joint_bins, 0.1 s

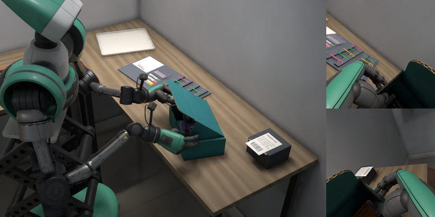R joints 14 26 -29 121 -18 -54 119, 561 -98 112, 67 61 -42, 67 -74 0, 17, tips 14 29 125, 24 62 126, 6 60 125, -10 41 58, -22 40 53. L joints 14 19 -42 123 -48 -88 141, 509 131 110, 89 -18 -41, -18 -98 3, 15, tips 14 -29 124, 24 -59 128, 6 -59 125, -10 -41 59, -22 -40 53. Torso joints 223. Base. Camera 476 -1253 1120, -1 80 -61, 100 2 0

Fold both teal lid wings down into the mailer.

124 134 131 138 130 124 128 48 128 129 127 128 124 128 128 128 128 128 129 130 127 129 130 125 132 128 138 129 124 123 52 128 128 128 128 126 129 128 128 128 128 129 129 129 129 129 128 128 128 128
